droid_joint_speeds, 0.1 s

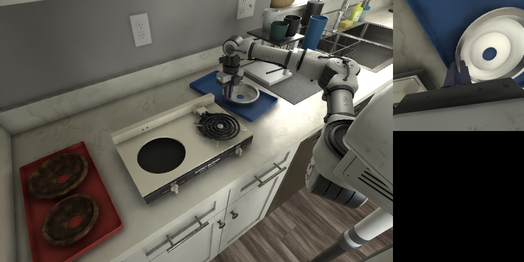R joints 63 99 -89 89 -81 91 -152, 770 -169 43, 0 0 -100, -2 -100 0, 9. Torso joints 680. Base. Camera 201 393 585, 59 -41 -69, -57 -82 -1

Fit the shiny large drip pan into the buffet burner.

[0.06, 0.15, 0.16, 0.11, 0.15, 0.14, 0.08, 1.00, -0.001, 0.000, 0.000, 0.00]
